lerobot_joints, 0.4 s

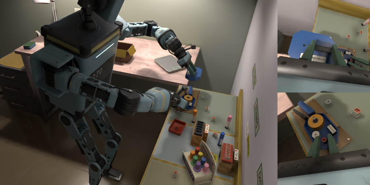R joints 91 -2 -110 68 77 -17 -169, 513 196 894, 26 72 -64, 94 -35 -1, 22. L joints 67 71 -58 121 -135 66 56, 515 368 1019, 67 4 -74, 6 -100 0, 45. Torso joints 490. Base. Camera 707 -897 1770, -33 73 -59, 91 41 0
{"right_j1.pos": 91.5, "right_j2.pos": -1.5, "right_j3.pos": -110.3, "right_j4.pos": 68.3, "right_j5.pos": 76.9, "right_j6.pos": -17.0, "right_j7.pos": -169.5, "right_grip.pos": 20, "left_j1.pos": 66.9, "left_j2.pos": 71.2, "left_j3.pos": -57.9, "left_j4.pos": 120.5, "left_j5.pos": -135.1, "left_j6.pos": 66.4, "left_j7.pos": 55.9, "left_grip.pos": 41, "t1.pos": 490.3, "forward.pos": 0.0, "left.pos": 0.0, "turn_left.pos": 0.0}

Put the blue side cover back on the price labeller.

{"right_j1.pos": 92.6, "right_j2.pos": -1.1, "right_j3.pos": -109.8, "right_j4.pos": 69.7, "right_j5.pos": 77.4, "right_j6.pos": -18.1, "right_j7.pos": -168.9, "right_grip.pos": 21, "left_j1.pos": 66.9, "left_j2.pos": 71.2, "left_j3.pos": -57.9, "left_j4.pos": 120.5, "left_j5.pos": -135.2, "left_j6.pos": 66.4, "left_j7.pos": 56.0, "left_grip.pos": 32, "t1.pos": 490.4, "forward.pos": -0.1, "left.pos": -0.2, "turn_left.pos": 0.0}
